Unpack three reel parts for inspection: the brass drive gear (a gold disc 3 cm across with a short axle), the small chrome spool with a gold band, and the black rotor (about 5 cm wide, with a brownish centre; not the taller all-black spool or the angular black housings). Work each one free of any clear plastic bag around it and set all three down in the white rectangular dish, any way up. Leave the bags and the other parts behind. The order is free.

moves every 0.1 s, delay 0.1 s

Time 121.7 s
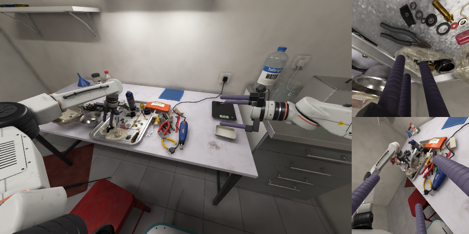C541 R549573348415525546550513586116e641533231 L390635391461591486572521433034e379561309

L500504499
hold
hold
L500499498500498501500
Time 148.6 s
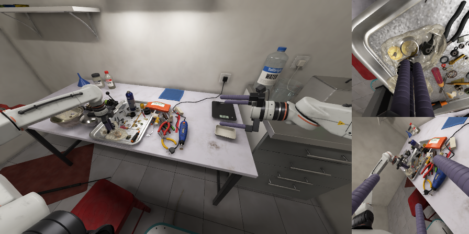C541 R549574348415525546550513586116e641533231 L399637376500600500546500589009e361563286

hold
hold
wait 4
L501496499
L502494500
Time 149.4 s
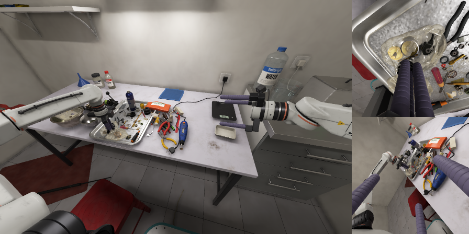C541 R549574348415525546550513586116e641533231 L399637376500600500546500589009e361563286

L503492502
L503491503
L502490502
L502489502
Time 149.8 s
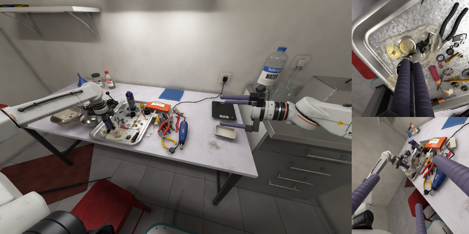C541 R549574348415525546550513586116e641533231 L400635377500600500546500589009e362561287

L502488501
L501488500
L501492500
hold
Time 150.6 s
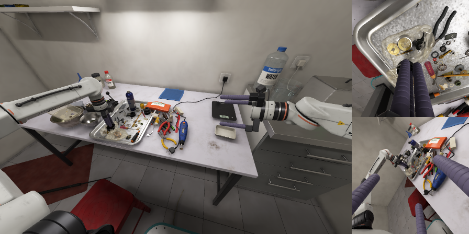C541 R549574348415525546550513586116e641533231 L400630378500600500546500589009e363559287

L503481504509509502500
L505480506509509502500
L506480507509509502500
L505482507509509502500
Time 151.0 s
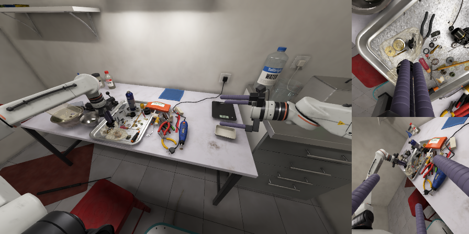C541 R549573348415525546550513586116e641533231 L402622381498599514558490581009e361562284

L503489504506506502500
L501496500
hold
hold
R509498496500501500500 L507494502502501500500
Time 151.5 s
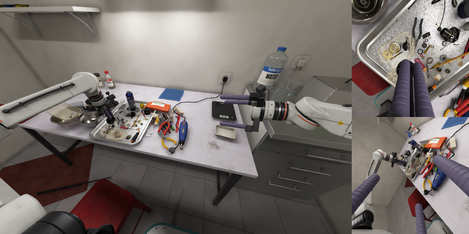C541 R549574348415525546550513586116e641533231 L403618383498598521564486576009e360563282

R518497493500502500500 L515489505504503500500
R525495491500503500500 L523484506506505501500
R529495490500503500500 L528481508507506502500e506489508
R530495489500504500500 L535478511509508502500
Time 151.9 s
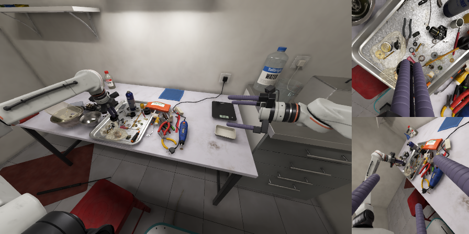C541 R557572346416525549553513584116e642534225 L410614385498596527568482571009e361560283

R529496490500504500500 L540478512510509501500
R525496491500503500500e505509481 L538481509510508501500
R522496492500502500500e511525485 L534486506508507501500
R520497492500502500500e517544486 L533489505508507501500
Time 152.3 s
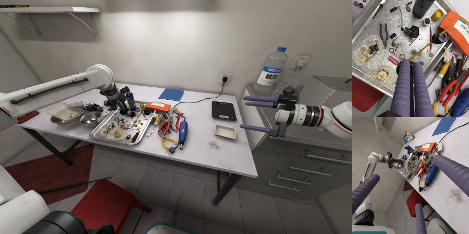C541 R567571342419524553557513581116e644538215 L424606390499592538575475561009e364554288

R522497492500502500500e517552487 L537491505508507501500
R523495492500503499500e513551489 L540493503509507501500
R525495491500503499500e510552489 L543494503510508501500
R527496490500504500500e505549489 L548494502511509502500
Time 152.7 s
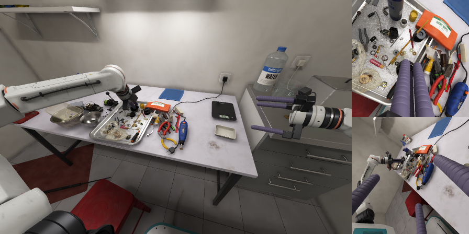C541 R578569339421525556560513579116e651559208 L443602392502586551583470548009e369548292

R530497490500504500500 L552495502511510502500
R530496490500504500500 L553495502511510502500
R528496490500503500500e499526492 L552495502511510501500e524487520
R522496491500502500500e498513492 L553495501511510501500e525490521
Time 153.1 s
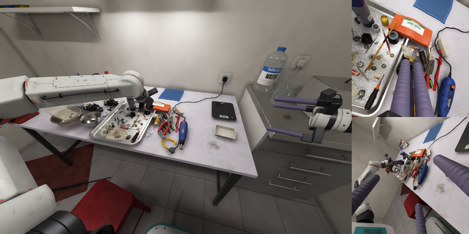C541 R591568335425524561565513575116e652581204 L465601394507577563590467530009e377541299

R515497493500502500500e499506494 L553496499512510501500e528490521
R507497496e500501498 L552497497512510502500e529490520
L552498495510510502500e531491520
L552500493507510502500e533492520
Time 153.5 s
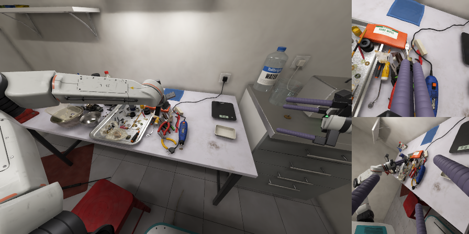C541 R597567333426524563567513574116e651585201 L489599393515566574594467511009e389536308

L551502490504511502500e533493518
L551503487501511502500e534493516
R498499499 L550504485500511502500e535494515
L549507483499510502500e535496515
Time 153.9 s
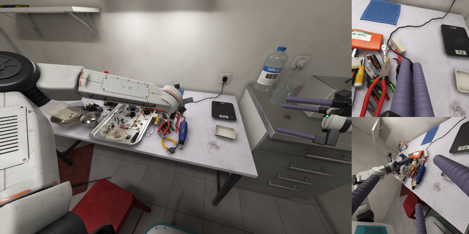C541 R597567333426524563566513574116e651585201 L512601389524563573595470494009e404531316

L549507482499510502500e535498514
L549508481499511502500e536499512
L548508480499511502500e536500510
L548508479499510502500e537502510
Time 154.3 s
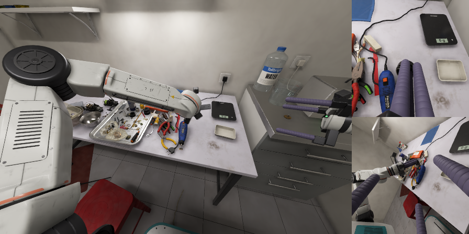C541 R597568333426524563566513574116e651585201 L534605381533566568594474480009e420530321

L547507480499510502500e537504509
L548508480499511502500e538505508
L547508480500511502500e538507507
L546507480500510502500e537508505
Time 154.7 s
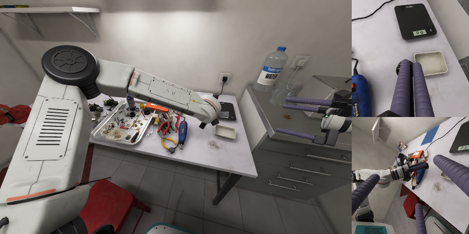C541 R597567333426524563566513574116e651585201 L556609372540568561591477466009e436530325

L542507481499509502500e534509504
L536506484499508502500e530508503
L529504487499507501500e525508502
L522503490500505501500e519507501
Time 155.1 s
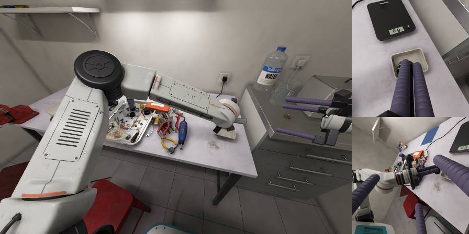C541 R597567333426524563566513574116e651585201 L574613365545571555587480455009e451533326

L515502493500504500500
hold
hold
hold
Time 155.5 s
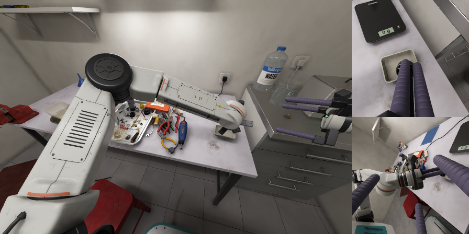C541 R597567333426524563566513574116e651585201 L579613363547571553585480451009e457535326

hold
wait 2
R498498498
R498497498 L498499500
hold
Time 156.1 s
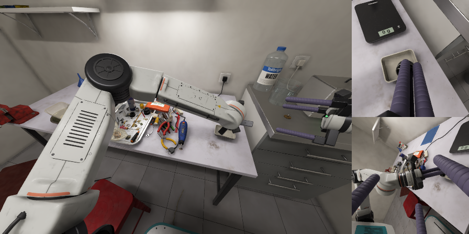C541 R597567333426524563566513574116e651585201 L579613363547571553585480451009e456535326

hold
hold
L501505502499500501500
L503513505497500503500
L505520508496500504500
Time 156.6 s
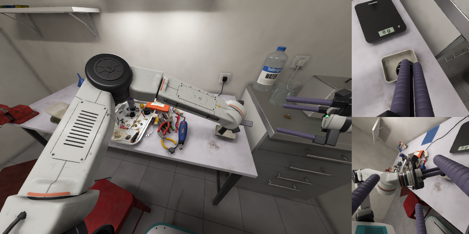C541 R596567333426524563566513574116e651585201 L580614364547571552585480451009e457535327

L506523510496500504500e515519506
L505521510496500503500e513520506
R498499499 L504518508497500502500e511517505
L502512504498500501500e509512503
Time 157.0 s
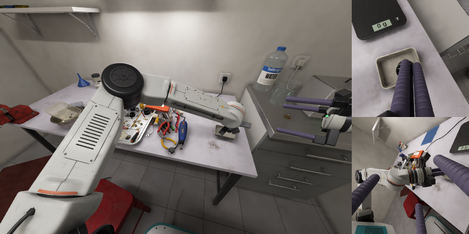C541 R596567333426524563566513574116e651585201 L582624368542577547586482452009e463542328

L501508501499500501500e507509502
L500506501
L500505501
L499505501
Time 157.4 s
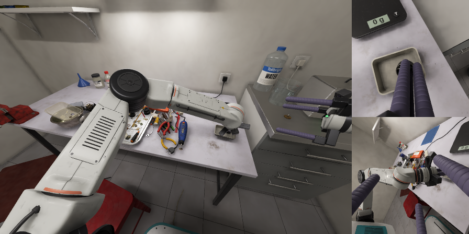C541 R596567333426524563566513574116e651585201 L584629369541579546586483453009e465546329

L499505500
L500505500
L500505500
L500503499
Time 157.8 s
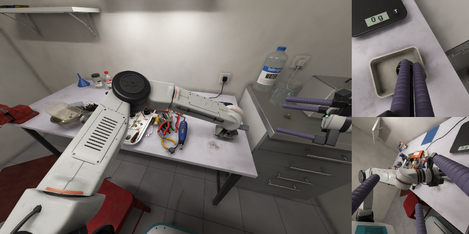C541 R596567333426524563566513574116e651585201 L584632370541579546586483453009e466547330

hold
hold
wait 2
L499499500
L499500500
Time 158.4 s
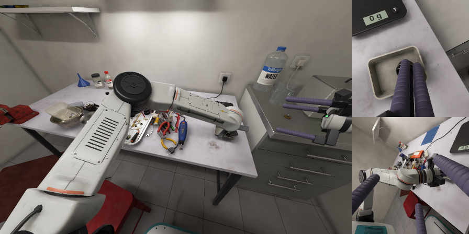C541 R596567333426524563566513574116e651585201 L584633370541579546586483453009e466547330

L499502500
L499503500
L499499499
hold
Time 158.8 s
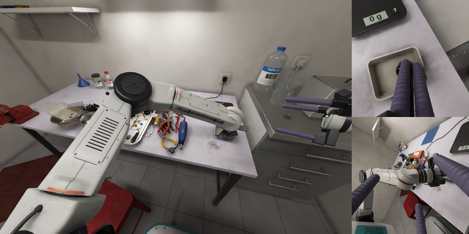C541 R596567333426524563566513574116e651585201 L584633370541579546586483453009e467548330

hold
hold
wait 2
L499499499500500500513
L498499499
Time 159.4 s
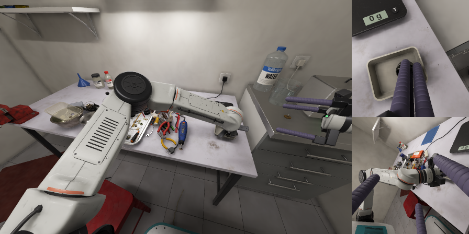C541 R596567333426524563566513574116e651585201 L584633370541579546586483453009e467547330

hold
hold
hold
L498496498
L496493496
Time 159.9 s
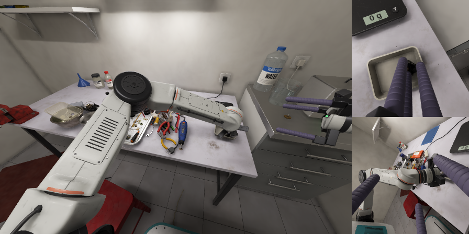C541 R596567333426524563566513574116e651585201 L584633370541579546586483453022e466547330

L495490495
L494489494
L494485493
L493480492
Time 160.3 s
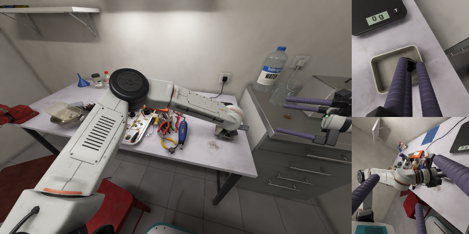C541 R596567333426524563566513574116e651585201 L583630368541579546586483453022e465544329

L493480492e492491498
L493483493e493494499
L495489496
hold
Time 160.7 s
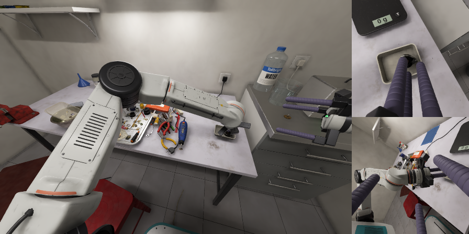C541 R596567333426524563566513574116e651585201 L580623365541579546586483453022e461539328

hold
hold
hold
L491494502501498500522
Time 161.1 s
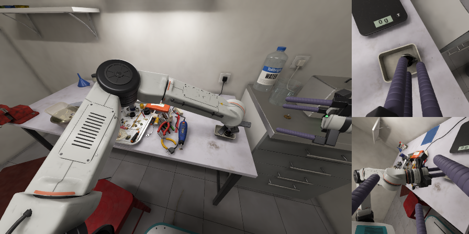C541 R596567333426524563566513574116e651585201 L579621365541579546586483453022e460539328

L482489504502496500500
L474485507503494500500e485488496
L469482510503492500500e482487496
L463478512503490500500e478483493
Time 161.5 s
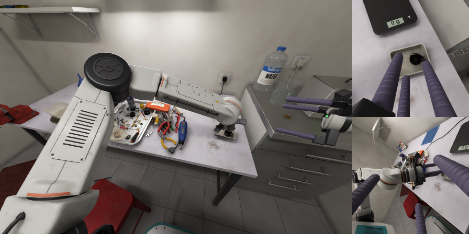C541 R596567333426524563566513574116e651585201 L571617367537577551590484458044e456534326

L456476514504489500500e475480490
L451478515505488500500e473481490
L449481516505487500500e473484490
L448486518505487500500e474487490
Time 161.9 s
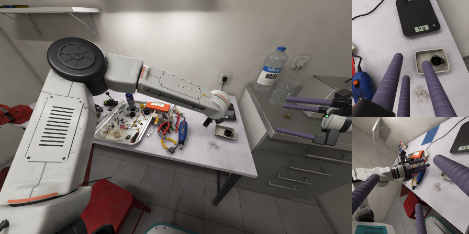C541 R596567333426524563566513574116e651585201 L552607374529574561595486473044e444526322

L447490519505487500500e475490491
L446493519505487501500e475493492
L445496519505487501500e476496493
L445497519505488500500e477497493
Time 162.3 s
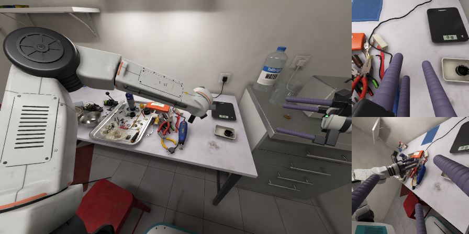C541 R597567333426524563566513574116e651585201 L529603382516569571599487490044e432521318

L446496519505488500500e477498493
L445497518504487500500e479499493
L445498516504487501500e479500493
L445498513505487501500e479501493
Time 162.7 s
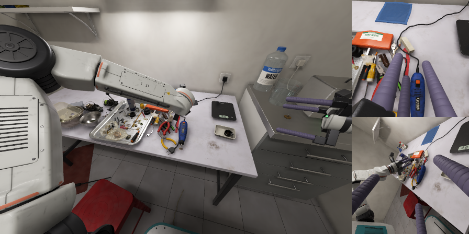C541 R597567333426524563566513574116e651585201 L506603390503564577599486508044e420520315

L445500512505487501500e480502494
L447501509501486501500e485500494
L449503506497484502500e491498494
L450504503494483503500e496497495
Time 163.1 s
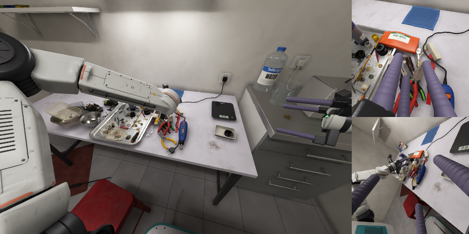C541 R597567333426524563566513574116e651585201 L483603395486561578595487527044e411521311

L450505501492483504500e498497496
L450505499492483504500e499497497
L449506498492482504500e500498498
L450507496492482504500e500499499
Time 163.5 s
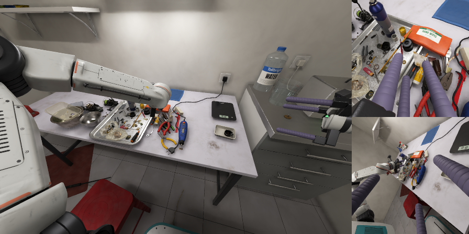C541 R597567333426524563566513574116e651585201 L461606396465567565586496551044e408520308

L450507495492483503500
L450507495491483503500
L450507494491482503500e502502503
L451507494492482504500e502504505
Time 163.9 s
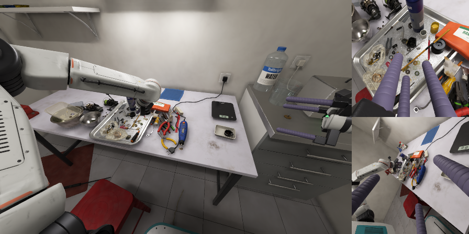C541 R597567333426524563566513574116e651585201 L439609394447572544570507571044e406519307

L452508493492483504500e502505506
L453510492492483504500e503505507
L455512490492483503500e504507509
L457516488492483503500e504509510
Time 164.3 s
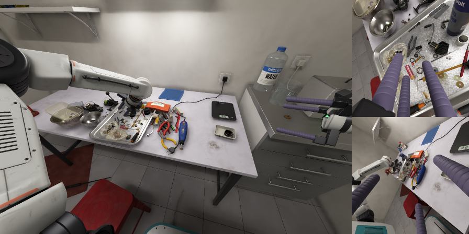C541 R597567333426524563566513574116e651585201 L421613392436573523552518584044e406521309

L459518486493483503500e504511511
L464518486493485503500e504512512
L469516487494487503500e503512512
L474513489495489503500
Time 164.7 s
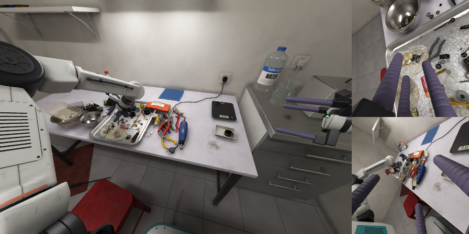C541 R597567333426524563566513574116e651585201 L403620386430572498529530591044e407525312

L481510491496492502500
L490505495498496501500
hold
hold
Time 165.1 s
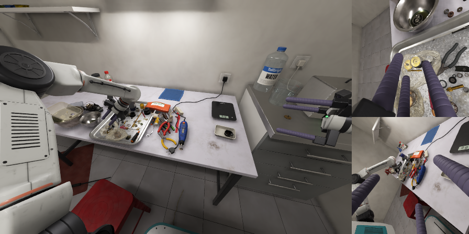C541 R597567333426524563566513574116e651586200 L395625383429569485516536592044e407529315

hold
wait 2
L495504499498496499500
L491509499496493497500
L491512499496493497500
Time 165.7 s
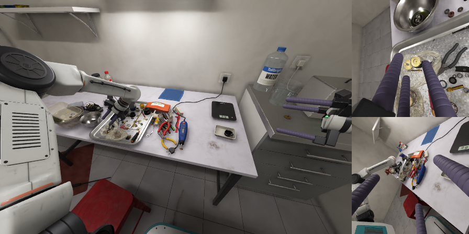C541 R597567333426524563566513574116e651586201 L395625383429569485516536592044e408530316

L493511498497494498500
L496510498
L498509498
L498509499
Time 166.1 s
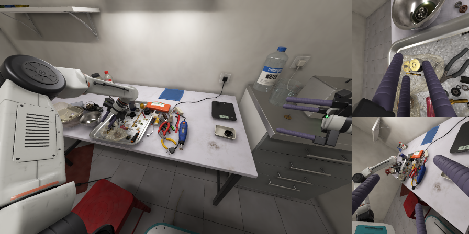C541 R597567333426524563566513574116e651585200 L392631382434570474508541591044e408534319

L498509499
L498509499e498509504
L498508499
L498505499
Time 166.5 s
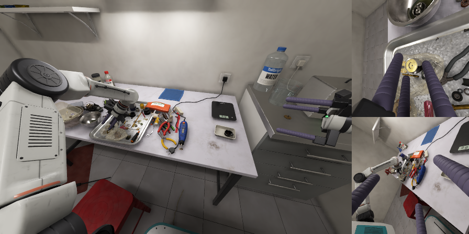C541 R597567333426524563566513574116e651586201 L391635382434570474508541591044e408536320

hold
hold
hold
hold
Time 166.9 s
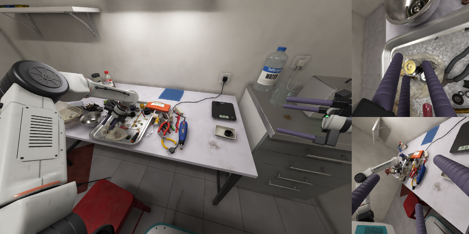C541 R597567333426524563566513574116e651585201 L391637382434570474508541591044e407537321

hold
hold
hold
hold
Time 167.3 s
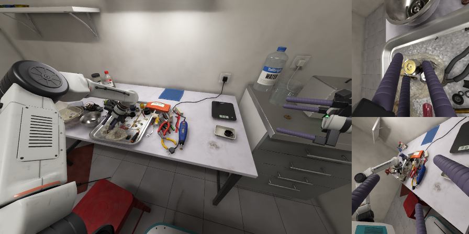C541 R597567333426524563566513574116e651585201 L391637382434570474508541591044e407537321

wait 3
L497500498
L495500498
L494499497500500500497
L495499497501500500496
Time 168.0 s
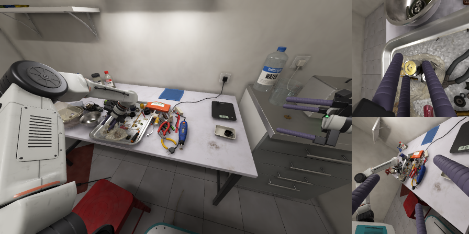C541 R597567333426524563566513574116e651585201 L390637382434570474508541591044e407537320

L495499497502500500508
L495499497502500501500
L495499497502500501500
L495499498502500501500
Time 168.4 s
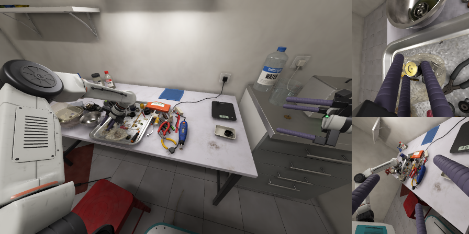C541 R597567333426524563566513574116e651585201 L388637381433570475508539592041e405536319

L496499498
hold
hold
hold
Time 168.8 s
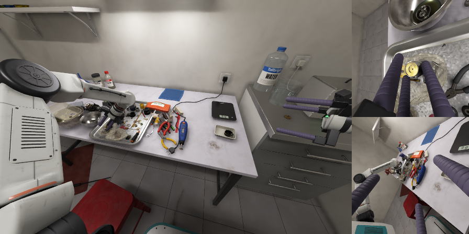C541 R597567333426524563566513574116e651585201 L386637380433570477507538592042e404536318

hold
hold
hold
hold
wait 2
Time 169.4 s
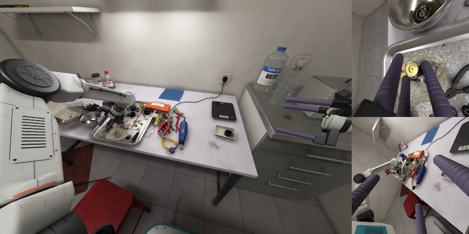C541 R597567333426524563566513574116e651585201 L386636381433570477507538592042e404536318

hold
hold
hold
hold
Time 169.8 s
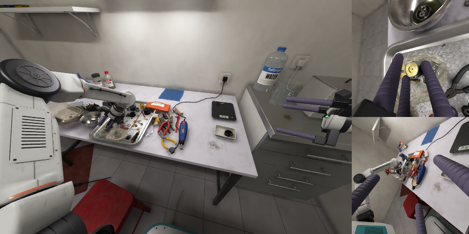C541 R597567333426524563566513574116e651585201 L386636381433570477507538592042e404536318

hold
hold
hold
hold
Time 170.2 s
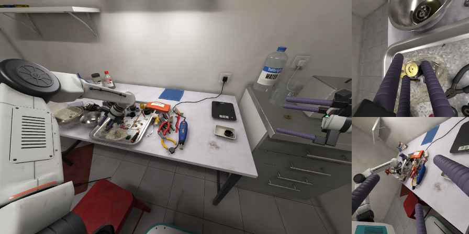C541 R597567333426524563566513574116e651585201 L386636381433570477507538592042e404536318

hold
hold
hold
hold
